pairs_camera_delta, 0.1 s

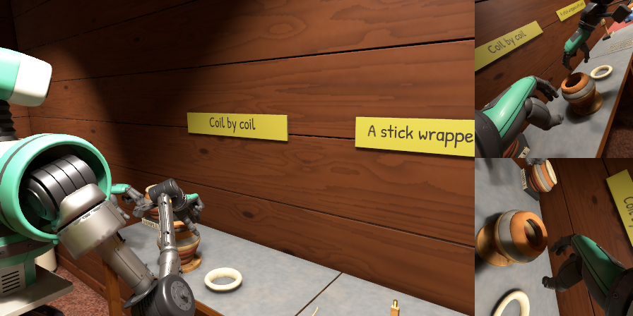R -132 213 1102, 46 80 38, -12 -37 92, 59, tips 15 10 124, 24 84 125, 6 84 125, -10 40 66, -21 39 59. L -356 186 1188, 52 84 16, -85 53 -3, 36, tips 15 -21 124, 24 -72 126, 7 -72 125, -10 -41 65, -21 -39 59. Base. Camera 584, -4 -98 -20

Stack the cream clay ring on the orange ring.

R: position x=+33 y=+27 z=-31 rotation rx=-4.0 ry=-1.5 rz=-1.3 grip=+28 thumb thumb_x=+0 thumb_y=-15 thumb_z=+0 index index_x=+0 index_y=+14 index_z=+0 middle middle_x=+0 middle_y=+15 middle_z=+0 ring ring_x=+0 ring_y=+0 ring_z=+0 little little_x=+1 little_y=-1 little_z=-1 | L: position x=+0 y=+0 z=+0 rotation rx=+0.0 ry=+0.0 rz=+0.1 thumb thumb_x=+0 thumb_y=+0 thumb_z=+0 ring ring_x=+0 ring_y=+0 ring_z=+0 little little_x=+0 little_y=+0 little_z=+0 | base forward=+0 left=+0 turn_left=+0.0
